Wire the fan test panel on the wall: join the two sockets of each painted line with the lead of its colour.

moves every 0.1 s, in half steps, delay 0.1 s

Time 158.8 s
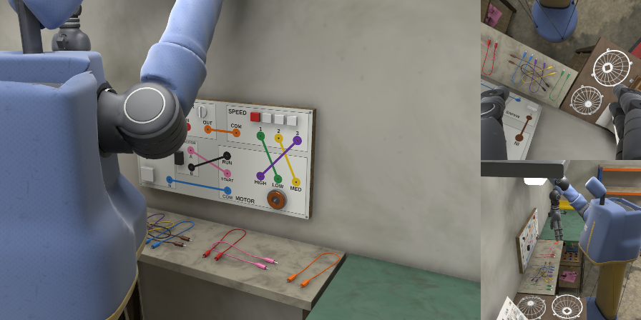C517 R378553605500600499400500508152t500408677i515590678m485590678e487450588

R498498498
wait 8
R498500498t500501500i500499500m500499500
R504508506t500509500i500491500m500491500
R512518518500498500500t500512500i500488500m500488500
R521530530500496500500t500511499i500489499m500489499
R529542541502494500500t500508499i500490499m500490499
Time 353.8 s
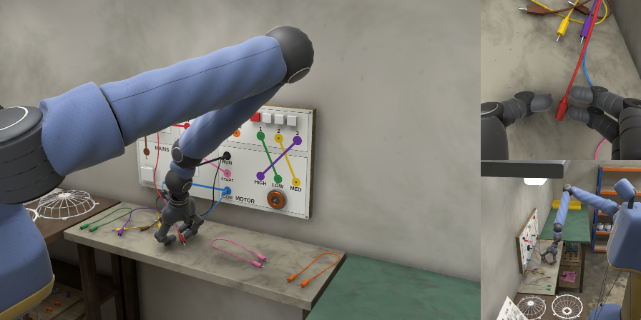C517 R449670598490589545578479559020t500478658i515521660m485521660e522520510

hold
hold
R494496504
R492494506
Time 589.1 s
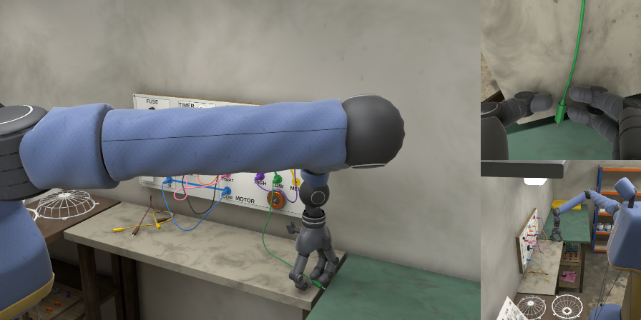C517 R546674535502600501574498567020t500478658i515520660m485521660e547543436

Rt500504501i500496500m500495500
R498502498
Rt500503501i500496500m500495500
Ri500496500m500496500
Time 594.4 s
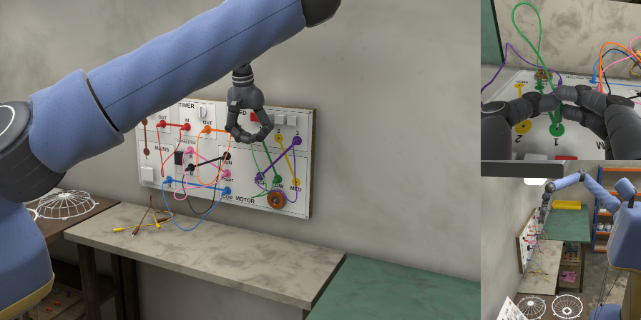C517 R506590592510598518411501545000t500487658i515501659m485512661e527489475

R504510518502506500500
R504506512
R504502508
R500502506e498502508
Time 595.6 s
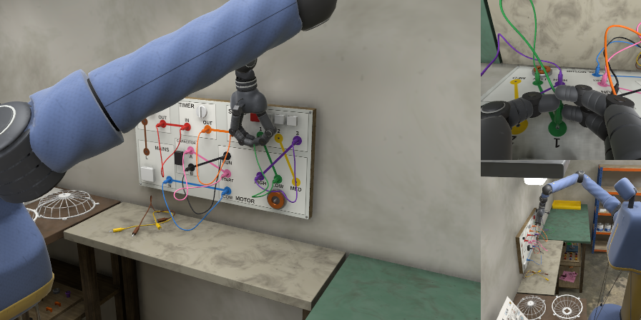C517 R508594597511598519412500548000t500487658i515501659m485512661e527491478

R498484502
R498482504
R500484506
R504486510
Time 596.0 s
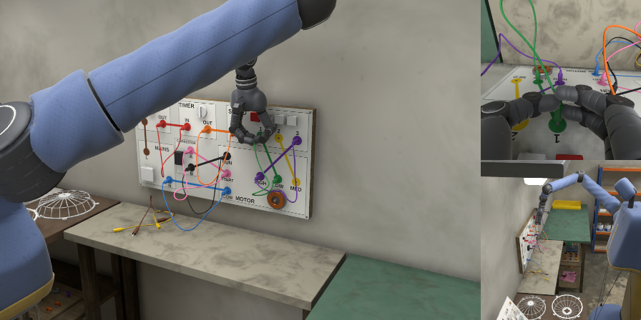C517 R508592597510598519412500548000t500487658i515501659m485511661e526490478

R504490514
R506492516
R506492518
R504494514
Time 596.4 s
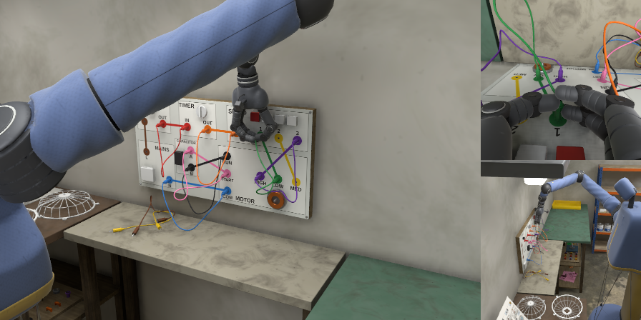C517 R510591599510598518412500548000t500487659i515501659m485511661e526490480

hold
hold
hold
hold
R500496506500500500500t500521484i500485489m500480487
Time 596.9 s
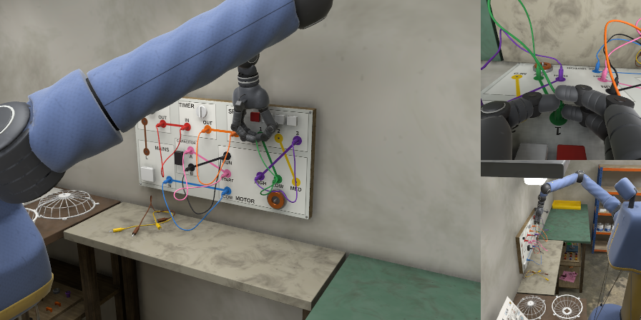C517 R510591599510598518412500548000t500487658i515501659m485511661e526490480

R496496500t500510492i500498495m500491493
R496496500t500496499i500514500m500504498
R496496500t500491501i500519501m500509499
Rt500490502i500519503m500510500
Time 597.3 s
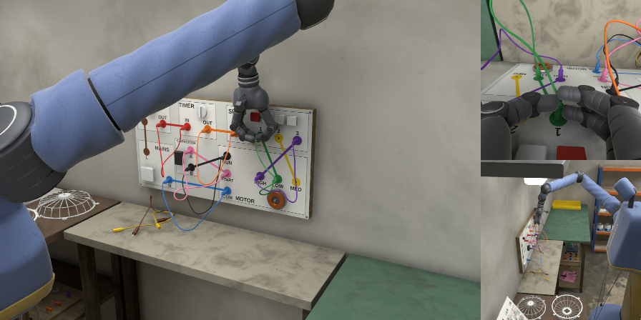C517 R510591599510598518412500548003t500485657i515508658m485514659e526490480

R494494496t500491502i500511502m500507501
R490484486t500497500i500503500m500502500
R483472472t500501499e502488476
R471472451i500499500m500499500e505486462
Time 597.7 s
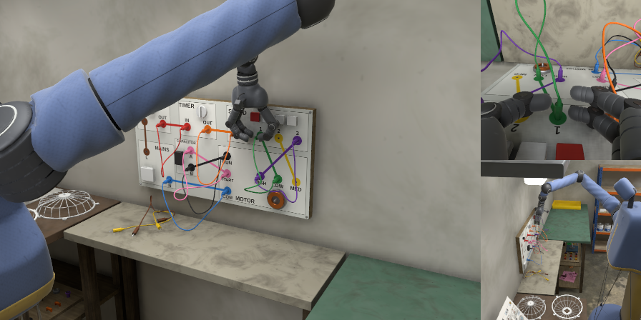C517 R509589598510598518412500548023t500476659i515521660m485521660e526490479

R461476437e509492456
R451480439496496502500e503486462
R443480447492488504500e487462474
R431476459488482506500e478458492
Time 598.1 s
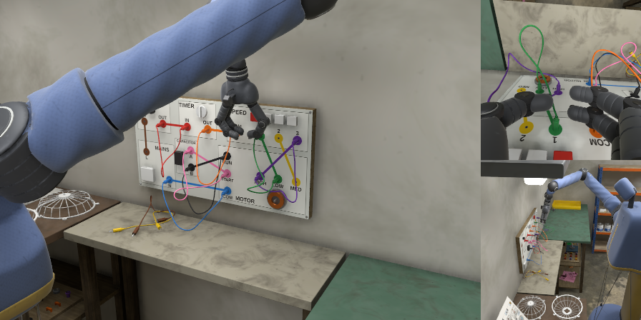C517 R500585585509598517411500546020t500478658i515521660m485520660e527486469

R419472464484476508500e478468510
R403474468480462508500
R389480470478446506500e475482544
R384496484482426502500e471486557
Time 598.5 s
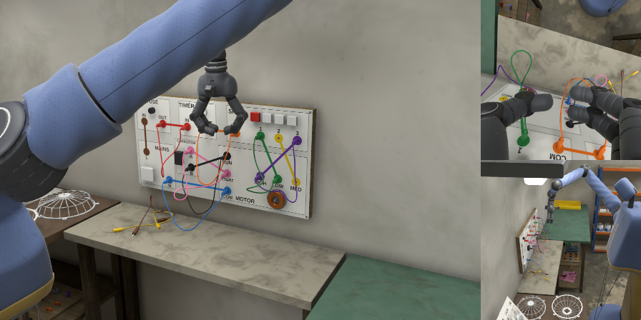C517 R482580576502600507403501523020t500478658i515521660m485520660e521477470

R388514498488410500500e467486563
R398528512492404502500e469490563
R406534516496402502500e471494561
R410536518500402502500e471498559
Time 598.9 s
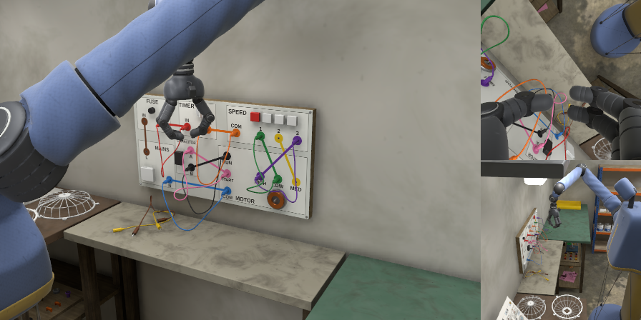C517 R459584576501600500410501457020t500478658i515521660m485520660e513472483

R410536518500404502500e469500559
R410534518500404500500e465500561
R412536520500402500500e461500561
R414542520500404502500e459504563
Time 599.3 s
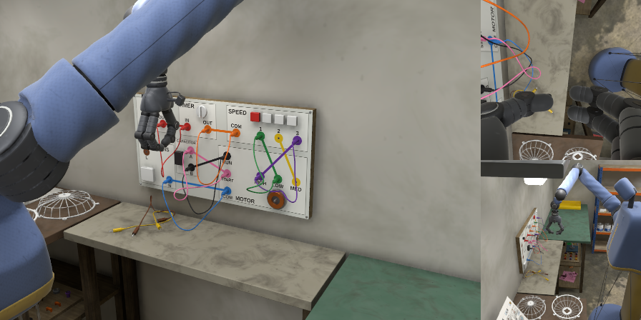C517 R440592580501600500464500407020t500478658i515521660m485520660e504471497

R418550524500404502500e459510569
R427570533500406500500e458524579
R439592541502408500500e458538585
R451606547500414502500e462550585
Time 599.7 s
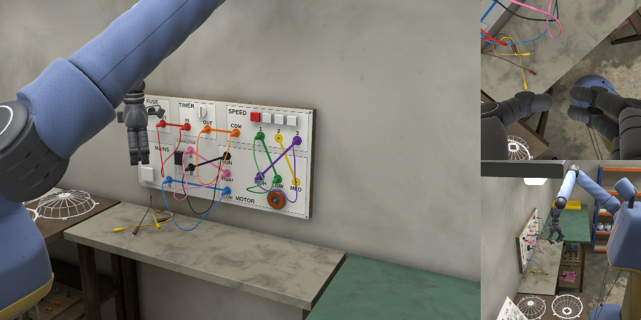C517 R423607587501600499535499407020t500478658i515521660m485520660e493472514

R459610549500420502500e462558585
R463612549502422500500e460562583
R465608547504426500500e457560577
R469596541502436500500e459554565
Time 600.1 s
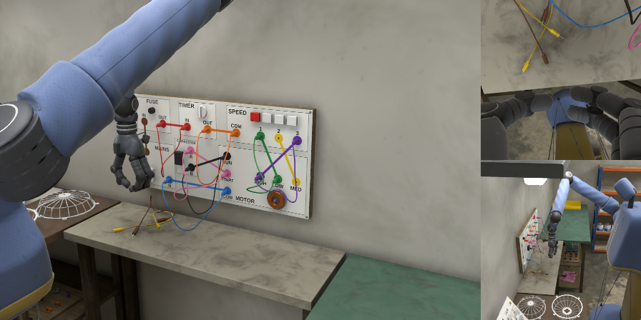C517 R414631598500600499584499445020t500478658i515521660m485520660e482483534

R473580533502446500500e463548553
R482558526502460500500
R488538518502474500500
R494518508502486500500
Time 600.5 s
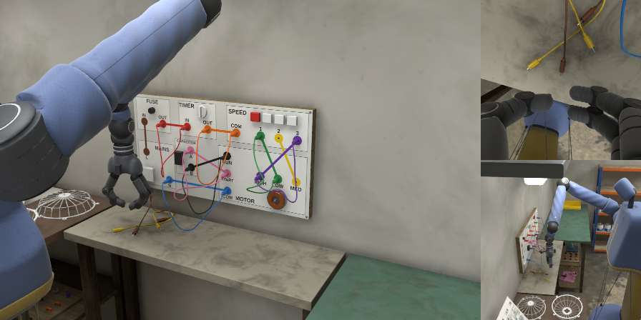C517 R409647605500600499598500479020t500478658i515521660m485520660e473493546

hold
hold
hold
hold
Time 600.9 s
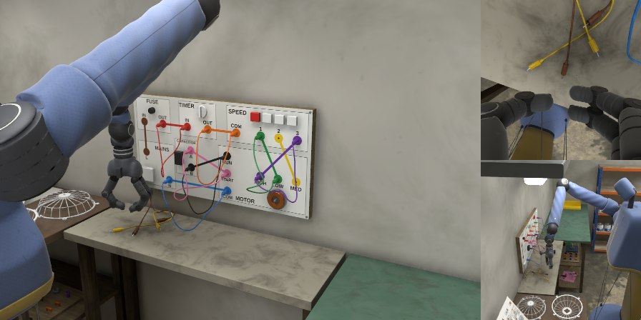C517 R409649605500600499599500483020t500478658i515521660m485520660e472494548

R496498502
hold
hold
hold
R502512508510502496500
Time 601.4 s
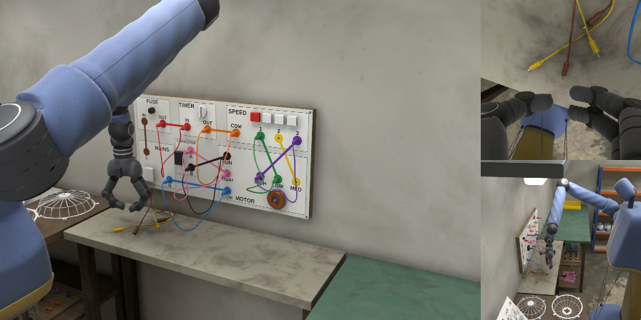C517 R409649606500600499599500483020t500478658i515521660m485520660e471494548

R504532516522502492500
R506556524534504487500e504550522
R509568530542504481500e523594528
R509566528534502485500e529610527
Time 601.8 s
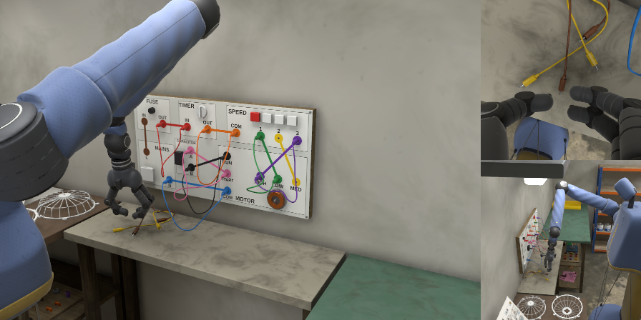C517 R411660612509597522598495480020t500478658i515521660m485520660e473505552

R508558522524502490500e512582522
R504542516514502494500
R500526508508500496500
R498512504
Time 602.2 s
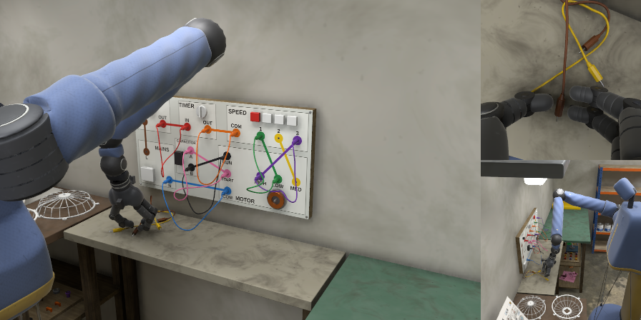C517 R413670616514593533597493479020t500478658i515521660m485520660e474517555

hold
hold
hold
R498500500
R500502502
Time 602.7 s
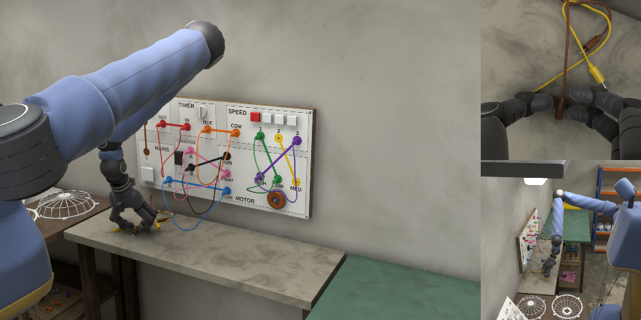C517 R413671616514593534597493479020t500478658i515521660m485520660e474517556

hold
R498498500
hold
hold
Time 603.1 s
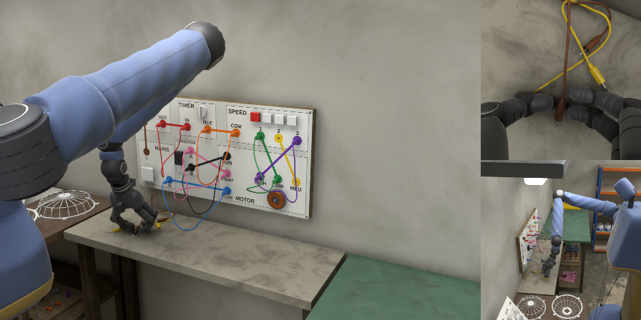C517 R413672617514593533597493479020t500478658i515521660m485520660e474518556

hold
hold
hold
hold
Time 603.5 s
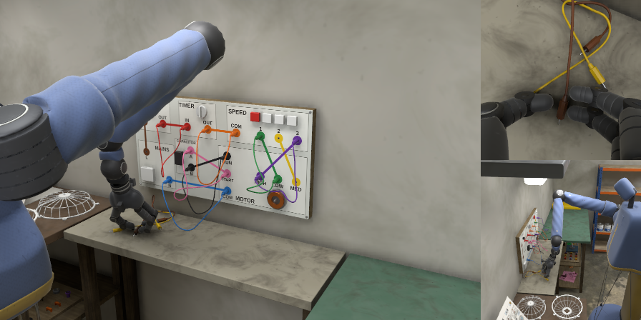C517 R413671617514593534597493479020t500478658i515521660m485520660e474518556

hold
hold
hold
hold
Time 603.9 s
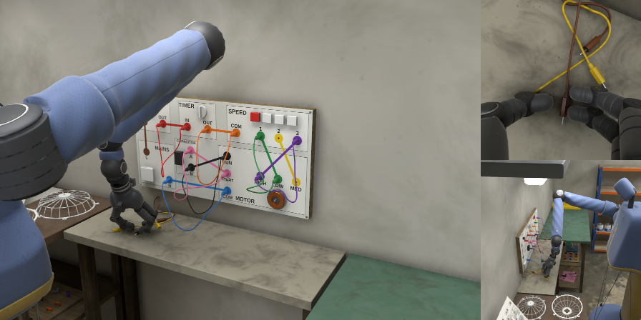C517 R413671617514593534597493479020t500478658i515521660m485520660e474518556

Rt500503500i500496500m500496500
Rt500504500i500495500m500495500
Rt500504500i500495500m500495500
Rt500504500i500495500m500495500
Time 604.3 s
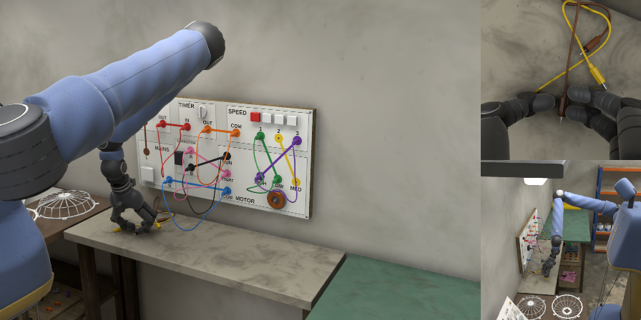C517 R413671617514593534597493479013t500481658i515517660m485517660e474518556

Ri500495500m500495500
Rt500503500i500495500m500495500
Rt500504500i500495500m500495500
Rt500499500i500495500m500499500
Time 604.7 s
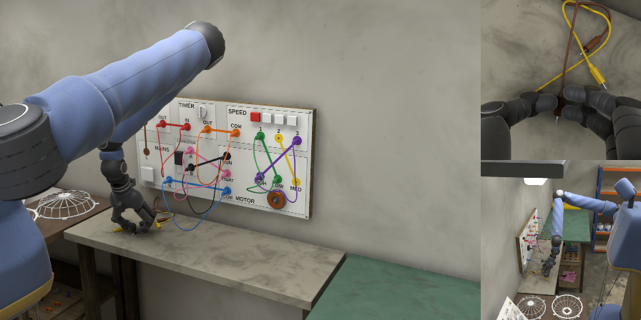C517 R413671617514593534597493479005t500484659i515511660m485512660e474518556

Rt500503498i500497498m500496498
Rt500512492i500491494m500489493
Rt500521486i500486490m500482489
Rt500522484i500486490m500479486
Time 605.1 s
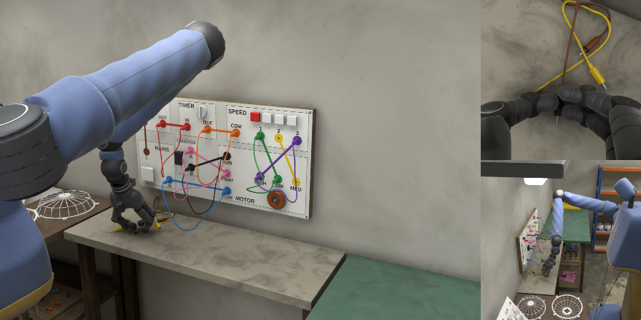C517 R413671617514593534597493479000t500487657i515504656m485513661e474518556

R496498500498502500500t500517490i500487493m500483490
R496480498496506502500i500487494m500487493
R494462496492510502500
R496470496494510502500t500516490i500486493m500486492
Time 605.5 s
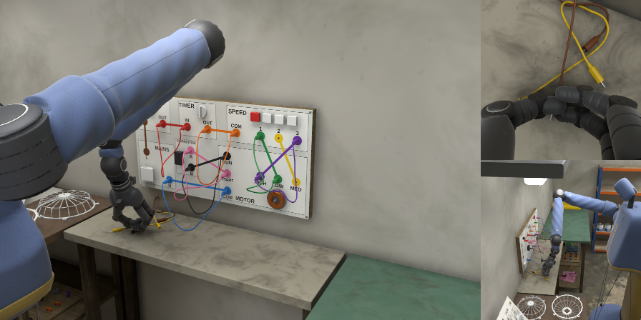C517 R413669616514594531597493476000t500495653i515502656m485502656e474517555

hold
hold
R498498500t500511493i500491495m500490494
Rt500507495i500494497m500494496
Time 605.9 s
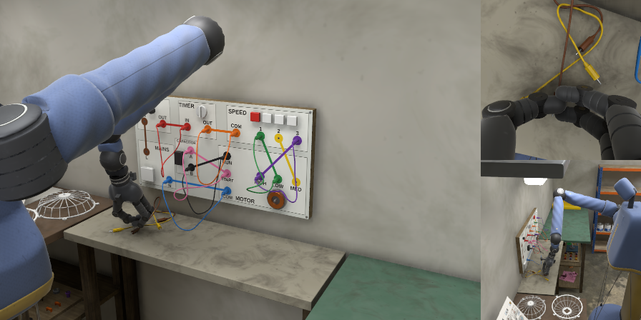C517 R413667616515595529596494473000t500495654i515502657m485502657e474515555

Rt500504497i500497498m500496497
Rt500503498i500498499m500498498
Rt500501499i500499500m500499499
Rt500499500i500501501m500500499
Rt500496500i500504501m500504500
Rt500489502i500512502m500512502
Rt500483504i500518503m500517503
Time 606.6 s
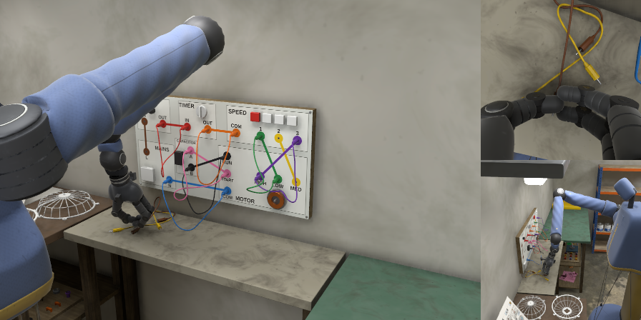C517 R413666616515595529596493473000t500491655i515505658m485506658e474515555

Rt500486503i500515502m500515502
Rt500493501m500508501
Ri500503500m500503500
hold
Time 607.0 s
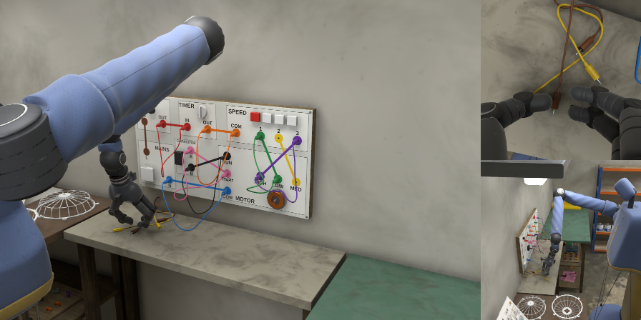C517 R412666616515595529596493473023t500476658i515522660m485522661e474515555

hold
Rt500501501i500499500m500499500
hold
R496490502490502506500t500501500
R496480504480506512500t500501500i500499500
R496474506474508515500
R494474506474508515500
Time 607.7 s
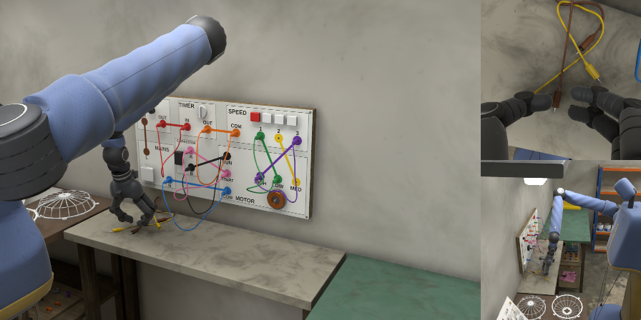C517 R412665616511597521596495471021t500477659i515521660m485521660e476514554

R496482504482506510500
hold
hold
R496498500500500500500
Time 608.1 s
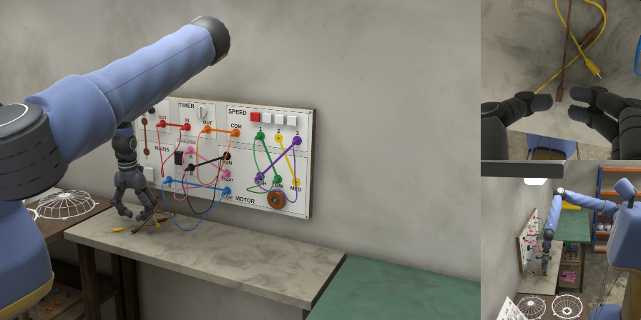C517 R412661617504600508595499467020t500478659i515521660m485521660e477515553

hold
R500512502496500504500
R502530508492500508500
R502544510492500508500
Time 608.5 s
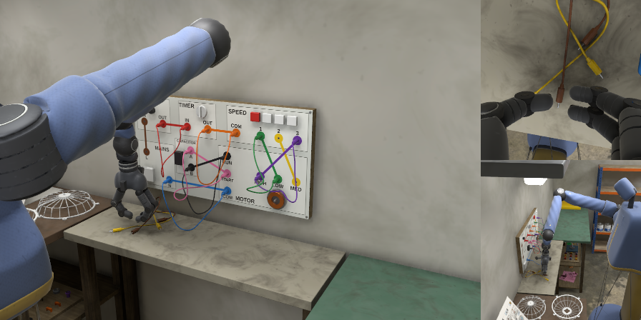C517 R412663617502600506595500468020t500478659i515521660m485521660e478516553

R500550506492498506500
R498542504
R498530500
R498514498
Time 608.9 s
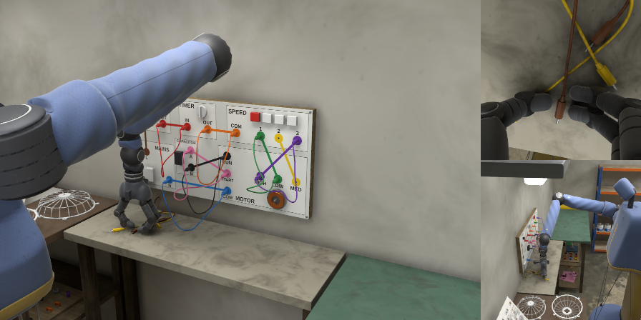C517 R412674619498600501595502468020t500478658i515521660m485521660e478526556

R498506498500502500500
R498506498
hold
hold
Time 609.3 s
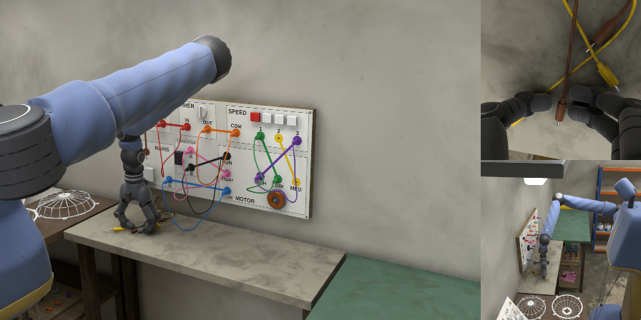C517 R412674619498600501595502468020t500478658i515521660m485521660e478526555

Rt500501501i500497500m500498500
Rt500504500i500495500m500495500
Ri500495500
Rt500499500i500495500m500495500
Ri500495500m500496500
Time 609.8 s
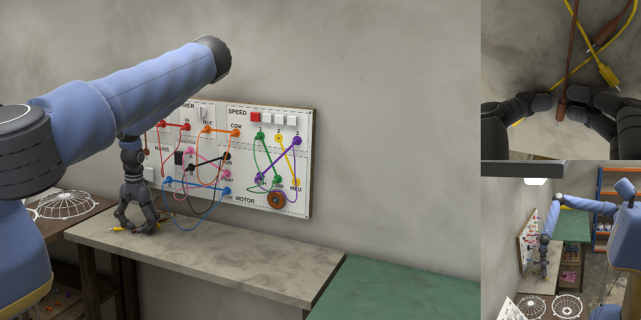C517 R412674619498600501595503468015t500480658i515517660m485517660e478526556

Rt500498501i500495500m500496500
Ri500496500m500496500
Ri500496500m500496501
Ri500496501m500496501
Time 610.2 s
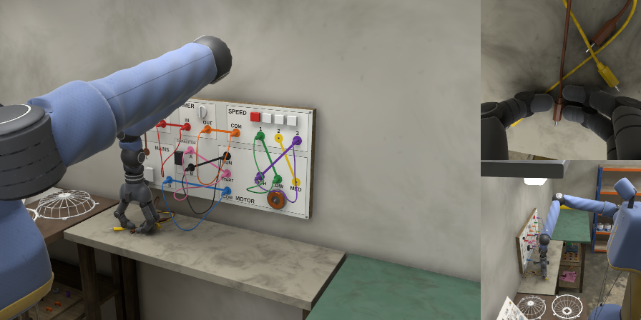C517 R412674619498600501595502468011t500478657i515511660m485512659e478527555

Ri500496501m500496501
Ri500495500m500496500
Ri500495500m500501500
Rt500509497i500495497m500495497
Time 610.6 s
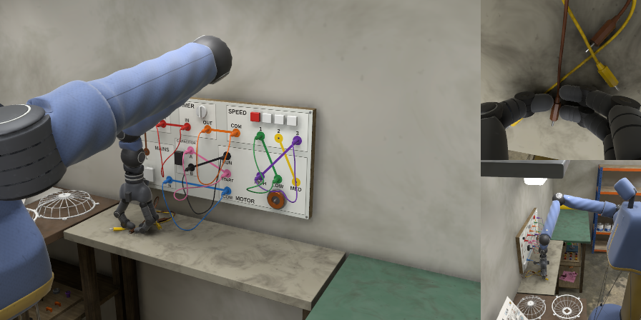C517 R412674619498600501595502468006t500478658i515506660m485508660e478526555

Rt500518491i500489492m500488493
R498502498t500526485i500483487m500481488
R494490494500504500500i500483488m500481488
R488472488500508500500m500480489e500482496
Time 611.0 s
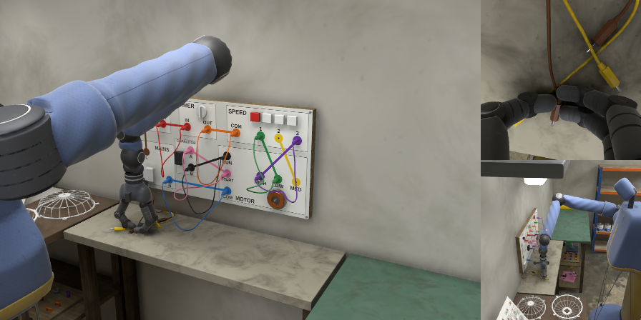C517 R412674619498600501595502468000t500483656i515503658m485508659e478527556

R480444484500520500500t500522486i500483489m500479488
R472422483498534500500t500523486
R474408488498548500500t500523485i500482488m500478487
R476404492498562500500
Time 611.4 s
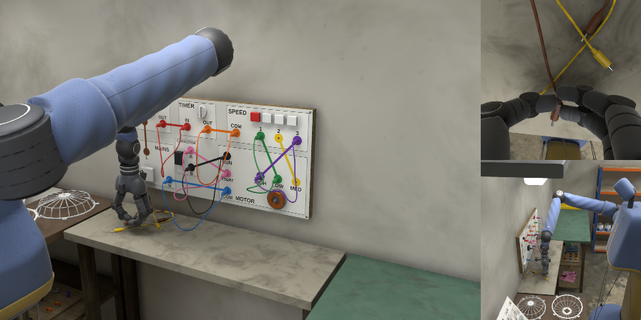C517 R408664616498600501588503453000t500484657i515503659m485508660e479520553

R482400498498572502500
R484400500496580502500t500524483i500481486m500477486e508470484
R486400504496584502500e506470486
R486400504498584502500e506474486
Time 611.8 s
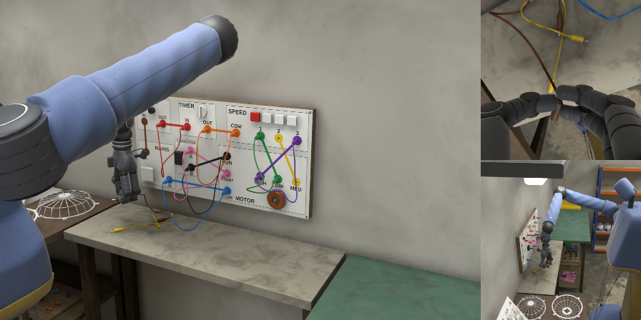C517 R404639615497600501544502410000t500485658i515502660m485508660e483511548

R488402504498584504500e508474484
R488400504498584504500e502460482
R490398506500580504500e492438478
R490400508500578504500e494444478
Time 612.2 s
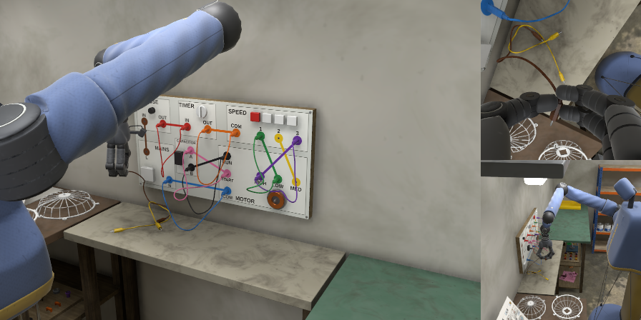C517 R402620616495600502488502401000t500485658i515502660m485508660e484505545

R494400512502576504500e500462480
R500402516504572504500e502468480
R502402516504570504500e489440472
R500402516504570504500e469406463
